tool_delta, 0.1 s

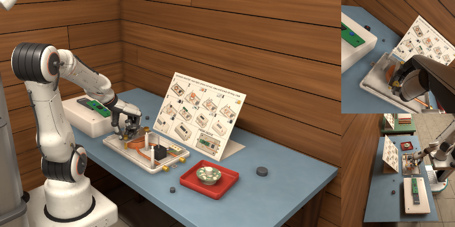R -187 712 1363, -1 100 0, 75 1 67, 15, tips 22 47 176, 34 83 178, 9 84 177, -14 57 91, -30 56 82. Base. Camera 787, 1 41 91, 100 -2 0

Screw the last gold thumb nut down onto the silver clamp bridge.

R500501499500499527485t501519494i498491497m499491496r500500496l501501497 B500500500
